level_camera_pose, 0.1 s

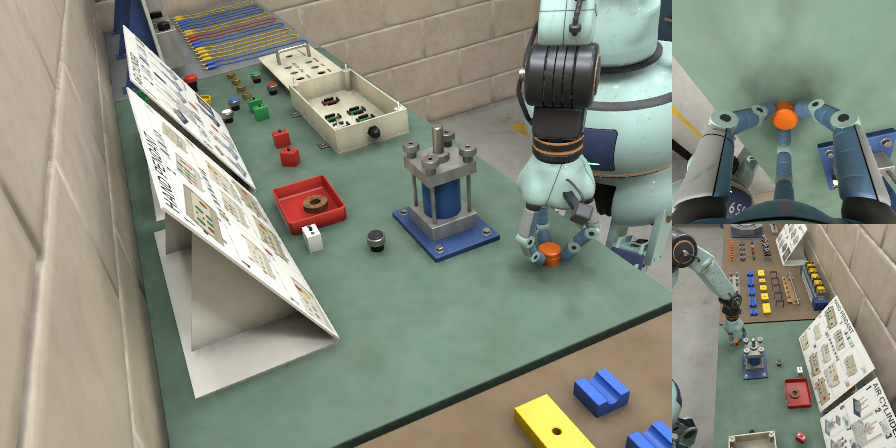R 224 524 668, 0 100 0, -88 0 47, 28, tips 0 -20 147, 20 11 147, -20 11 147. Base. Camera 546, -8 55 83, 99 15 0
R556631417500600500412500547028t500500500i500500500m500500500 B500500500

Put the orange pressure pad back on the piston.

R556631417500600500412500547012t500502499i499499499m501499499
